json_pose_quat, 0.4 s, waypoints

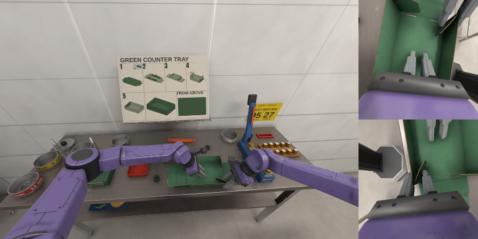R 456 -169 28, -9 51 -86, 99 17 0, 25. L 498 -57 19, 10 -56 -82, -99 -17 0, 18. Base. Camera 133 12 628, 79 10 -60, 13 -99 0
{"right": {"position": [0.456, -0.169, 0.028], "rotation": [0.203, -0.620, -0.738, -0.172], "gripper": 0.025}, "left": {"position": [0.498, -0.057, 0.019], "rotation": [0.189, 0.730, -0.616, 0.228], "gripper": 0.018}, "base": [0.000, 0.000, 0.000]}

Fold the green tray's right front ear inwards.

{"right": {"position": [0.456, -0.152, 0.025], "rotation": [0.210, -0.618, -0.736, -0.179]}, "left": {"position": [0.499, -0.058, 0.009], "rotation": [0.188, 0.732, -0.616, 0.223]}}
